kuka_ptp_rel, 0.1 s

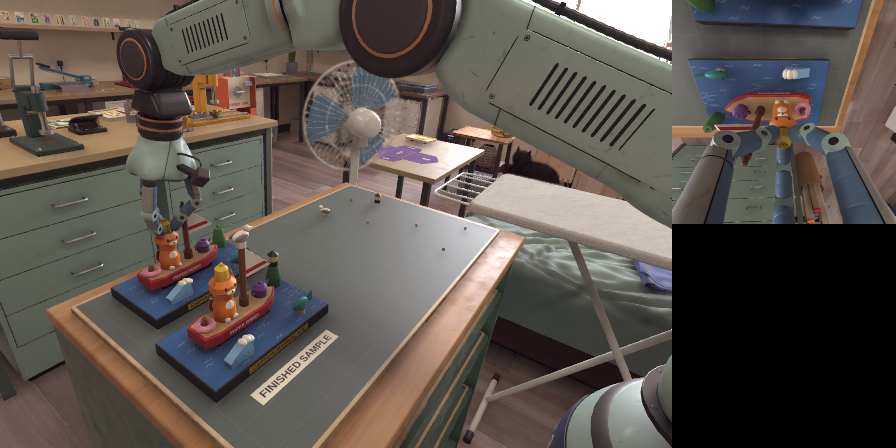R joints -8 58 44 1 67 -54, 698 104 137, 10 4 -99, 47 88 8, 10, tips 0 -13 144, 10 6 145, -12 7 145. Torso joints 314. Base. Camera 149 404 433, 51 -74 -44, -80 -60 6

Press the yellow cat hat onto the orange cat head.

PTP_REL {A1 0.01, A2 0.25, A3 -0.10, A4 0.01, A5 -0.13, A6 -0.01}
GRIP(35.9)
